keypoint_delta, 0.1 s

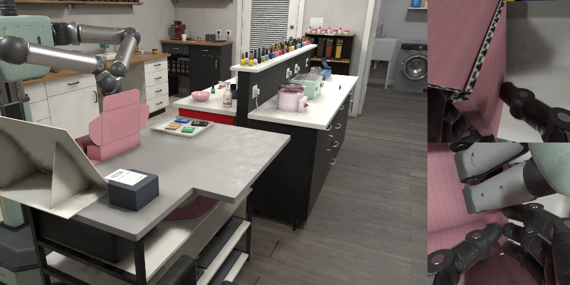R -359 506 1478, 29 91 29, 45 -39 80, 0, tips 0 -7 144, 23 13 145, 0 11 147, -23 10 146. L -385 552 1513, 31 84 -44, 61 18 77, 3, tips 0 8 142, 23 -13 145, 0 -13 147, -23 -13 146. Base. Camera 588, 0 36 93, 100 -1 0

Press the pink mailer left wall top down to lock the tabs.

R497510496498502496498502496t500502499i500499501m500496499r500496499 L500505501496499497501501504t500490496i500508497m500510496r500514493 B500500500
